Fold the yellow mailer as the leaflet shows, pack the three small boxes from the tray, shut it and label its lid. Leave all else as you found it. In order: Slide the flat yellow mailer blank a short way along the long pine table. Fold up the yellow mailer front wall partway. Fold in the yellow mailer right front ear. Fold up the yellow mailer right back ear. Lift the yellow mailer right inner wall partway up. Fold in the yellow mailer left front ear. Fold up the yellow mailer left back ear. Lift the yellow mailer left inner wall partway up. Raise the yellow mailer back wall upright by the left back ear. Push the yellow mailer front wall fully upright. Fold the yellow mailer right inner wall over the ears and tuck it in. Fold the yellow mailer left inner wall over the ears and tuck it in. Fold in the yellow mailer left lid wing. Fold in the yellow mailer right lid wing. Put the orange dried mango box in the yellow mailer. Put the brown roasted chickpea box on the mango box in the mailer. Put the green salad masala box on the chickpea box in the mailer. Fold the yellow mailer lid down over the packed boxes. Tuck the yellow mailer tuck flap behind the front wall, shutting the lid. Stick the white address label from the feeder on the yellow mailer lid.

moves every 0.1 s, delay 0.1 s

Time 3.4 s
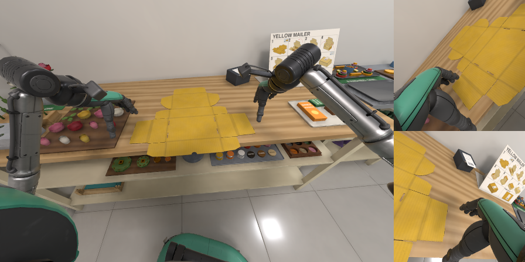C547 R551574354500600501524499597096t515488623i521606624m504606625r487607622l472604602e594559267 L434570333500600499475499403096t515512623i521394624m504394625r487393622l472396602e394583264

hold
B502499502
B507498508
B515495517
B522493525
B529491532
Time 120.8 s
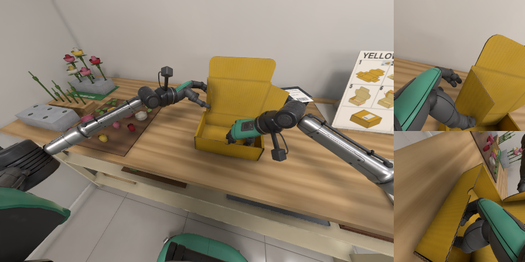C547 R535601335518594528405510529026t515526625i524567625m506567626r490540566l479539559e602567254 L502570367587548494486513402075t518500625i524410625m506410625r490460566l479461560e395562291

L461489516500515502500t498497500
L461489515500513501500
L476493509500508500500t497500499
hold
Lt499500500
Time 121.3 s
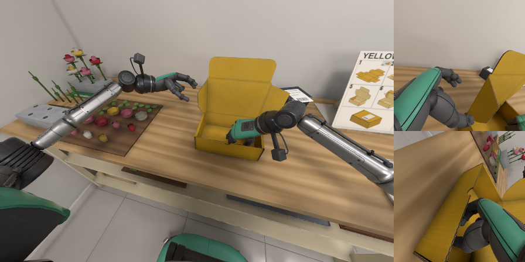C547 R535601334518594527405510529026t515526625i524567625m506567626r490540566l479539559e602567254 L487565371584550477467514407072t516497624i524410625m506410625r490460566l479461560e393560290

hold
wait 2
L500502503
hold
L499502503
Ri504523502
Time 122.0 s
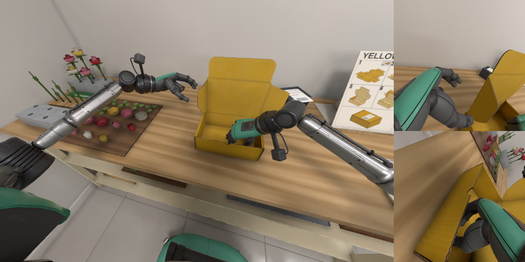C547 R535601335518594527405510529026t515526625i524567625m506567626r490540566l479539559e602567254 L487566371584550478467514407072t515497625i524410625m506410625r490460566l479461560e393560291

hold
R500513499 L500502501t500499500i500503500m500502500
R500503497499500499500 L497502492505503503500t500493500i500509500m500507500
R499490494499500500500 L493503481510507507500t500489500i500513500m500512500
R497472491499500503500 L490503474514510509500t500489500i500513500m500512500
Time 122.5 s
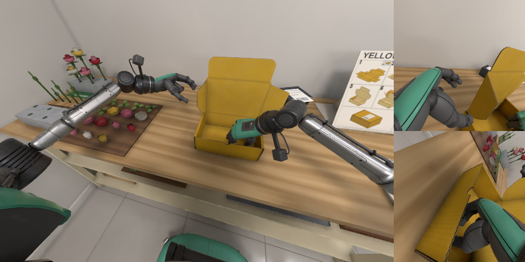C547 R535600333518595527405510529030t515526625i525576627m506567626r490540566l479539559e602566253 L486566369582553478464517408064t515493625i524415625m506414625r490460566l479461560e392559289

R497456490500502507500i500498500 L488502471515511510500t500490500i500512500m500512500
R502453490500504510500i497482499 L489502469515511510500t500490500i500511500m500512500
R510458492498505513500i496480499 L490503469514510510500t500490500i500504500m500505500
R520472497496506514500i497486498 L490503470514510510500t500491500i500504500m500505500
R529487501495507515500 L490503471514511510500t500496500m500503500
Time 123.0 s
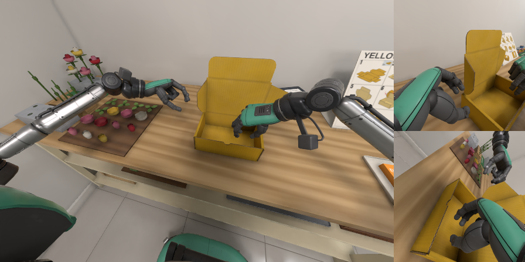C547 R536580329504597525406495534028t515526625i524571627m506567626r490540566l479539559e606562250 L480568354567572481445531423033t515478625i524430625m506430625r490460566l479461560e384555281

R534496504494508516500i500497499 L491504471514511510500t500499499i500501500m500501500
R535498504493508516500 L492504471514511509500t501488497i499506499m500506498r500500498l500500499
R535499505493507515500 L497503474514511510500t500497499i500501500m500501500r500499500l501500500
R535499505494507515500 L503503478513511511500t500490498i499504499m500505499r500500499l500499499
R535499505494508515500e506499485 L510503483512512511500t499505501i500498500m500498501r500500501l500500501
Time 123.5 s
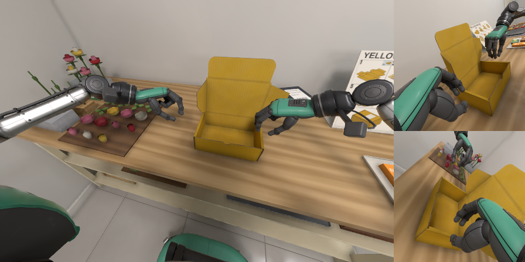C547 R552578330479597515416475547026t515527625i524567625m506567626r490540566l479539559e611562240 L476570340550586490426537444019t516469623i523435625m506435624r490460565l479461559e376544272

R535499504494508516500e505499487 L516503487511512511500i500498501
R535499504494508515500 L521503490511512511500
R535499504494507515500 L524503491511512512500t500503501e518519523
R534499504493507515500 L526503491511512512500
R532499505493508515500 L526503492511512512500
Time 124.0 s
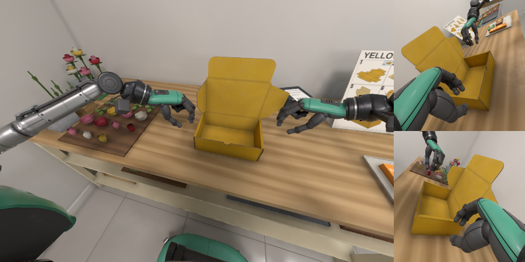C547 R570577332455589510432459561026t515527625i524567625m506567626r490540566l479539559e613563234 L485572334530595500409529469026t515473624i523433626m506433625r490460566l478461560e381550279

R527500509493509514500 L526504492511512512500
R521499513492510513500 L526503492511512512500
R513498517491511511500 L526503491511512512500
R507498519490512510500 L525504491511513512500
R503498522490513509500 L525508494510513511500
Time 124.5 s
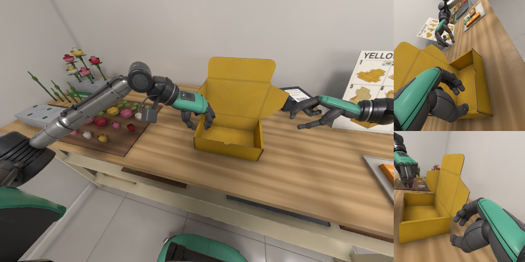C547 R580576338437577508455455577026t515527625i524567625m506567626r490540566l479539559e612564235 L497575330511598515401512494026t515474624i523433626m506433625r490460566l478461560e394557292

R500498523490513508500 L525514499510512511500
R499498524490513508500 L522527510509511510500
R499498524490513508500 L518539520507511509500
R500498524490513508500 L514546525505510508500
R499498523490513508500 L512546523504508506500
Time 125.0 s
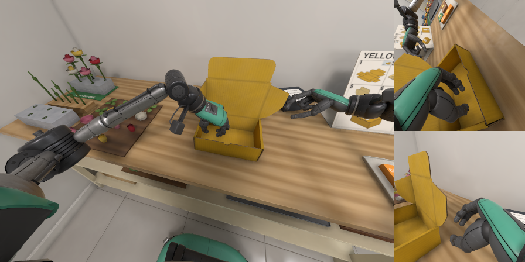C547 R580574350427568510481466592026t515527625i524567625m506567626r490540566l479539559e609564242 L508588335498596529402493516026t515474624i523433626m506433625r490460566l478461560e409561301

R499498523490513508500 L507539515503505504500
R499498523490512508500e498494512 L502529506
R499497523490512508500 L500521501
R499498522490513508500 L499517499
R499498516493509505500 L498514500
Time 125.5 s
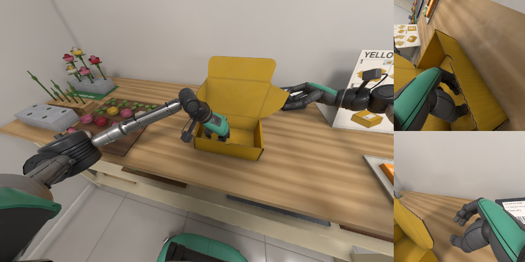C547 R579572362420559515505483598026t515527625i524567625m506567626r490540566l479539559e608562248 L511602340496594533403488522024t515474624i523436625m506433625r490460566l478461560e415566302

R499500508497504502500 L496513501499500501500i502496501
Li502494502
Li503492502
Li503492503
Li503491503
R500501502 Li503490503
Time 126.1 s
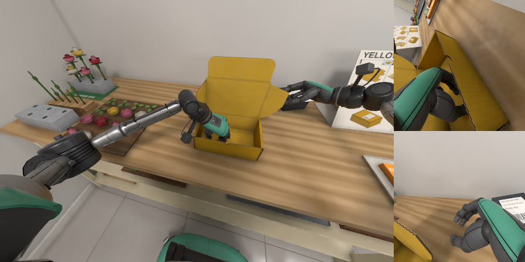C547 R579572365419557517512487598026t515527625i524567625m506567626r490540566l479539559e607561251 L511602340498594533403490522024t515474624i523437624m506433625r490460566l478461560e414567301

R500501503 Li503489503
Li504489503
Li504488503
Li504487503
hold
R498501501t500496500i500504500m500504500 Li504486503
R494502502500501501500t500491500i500509500m500509500
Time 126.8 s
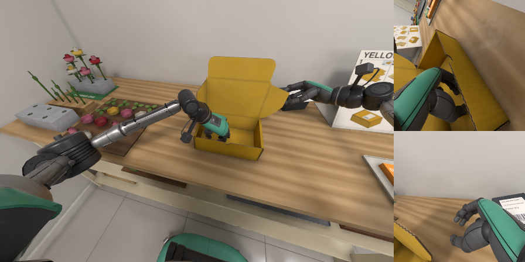C547 R579572366419557517512487598026t515527625i524567625m506567626r490540566l479539559e607561251 L511602341498594533403490522024t515474624i523436624m506433625r490460566l478461560e414567301

R491503503500502502500t500485500i500515500m500514500 Li504485503
R490503504500502503500t500483500i500517500m500517500
R489503503500502503500t500484500i500515500m500515500 L497513500i504484503
R489503503500502503500
R489504503500501503500 Li504483503
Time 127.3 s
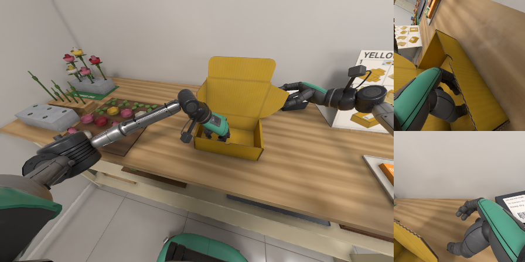C547 R575573366418554519515487598063t515508625i524586626m506586626r490540566l479539559e606563250 L511602341498594533403490522025t515474624i524435624m506433625r490460566l478461560e414567301

R490503504500501503500
R490503499500501502500i500501500 Li504482503
R490502486500501501500
R489502475
R487501471
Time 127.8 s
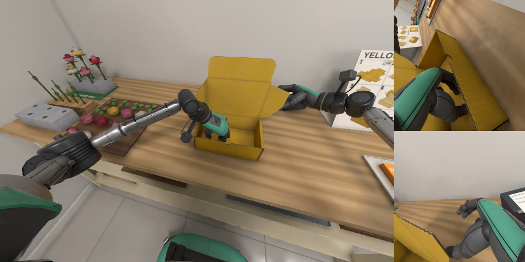C547 R569574365416551521517488598072t515503625i524591626m506590626r490540566l479539559e607565247 L511602341498594533403490522025t515474624i524435625m506433625r490460566l478461560e414567301

R482500475500502500500t501499499 Li504482503
R476495483499507501500t502496499e514487479 Li504481503
R473492491499511502500t504493499
R474491501500514502500t505492500
R475495508500515502500t506493500
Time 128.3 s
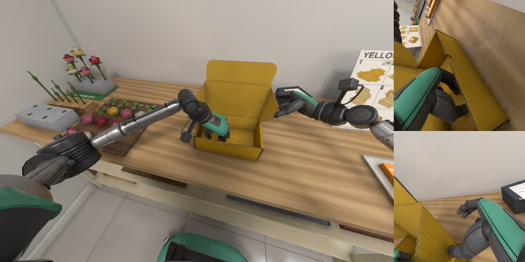C547 R560572354418550529526488596069t511506624i524591626m506590626r490540566l479539559e614561235 L511602341497594533403490522025t515474624i524435625m506433625r490460566l478461560e414566301

R479497518501517502500t506495500 Li504481503
R484499524501518503500t506498500 Li504480503
R494498512501508502500
R505497491500494500500t504501501
R516495482499486498500t502503501 Li504479502
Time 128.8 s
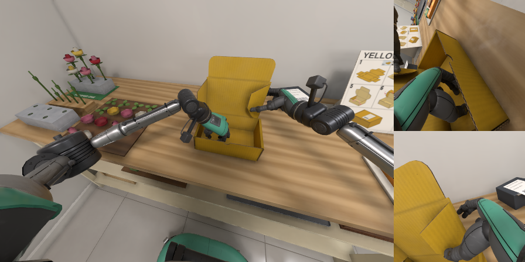C547 R551570360425547548548488587077t517499624i524591626m506590626r490540566l479539559e610566239 L511602341498594533403490522025t515474624i523435625m506433625r490460566l478461560e414566301

R524494487499486498500e516473487
R530492493499486498500t500504500e507488492
R539490495499485499500t499503500 Li504479502
R543488494500486499500t497502500 Li504478502
R529491496501491500500t497500500
